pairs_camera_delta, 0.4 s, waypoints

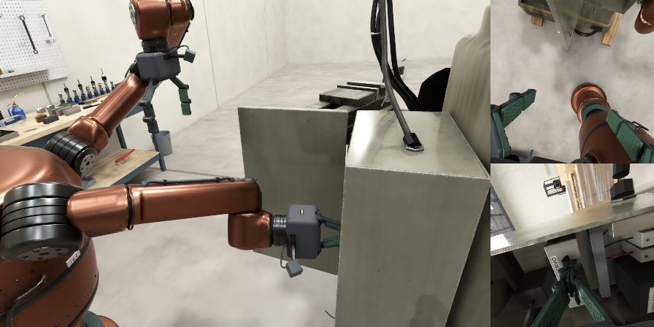R 262 137 549, 98 1 -20, 9 89 45, 0. L -198 -109 785, 9 89 44, -38 44 -81, 138. Camera 1431, -9 -89 -44

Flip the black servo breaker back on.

R: position x=-68 y=+3 z=+15 rotation rx=-0.3 ry=+0.2 rz=-0.4 grip=+40 | L: position x=+0 y=+0 z=+0 rotation rx=+0.0 ry=+0.0 rz=-0.1
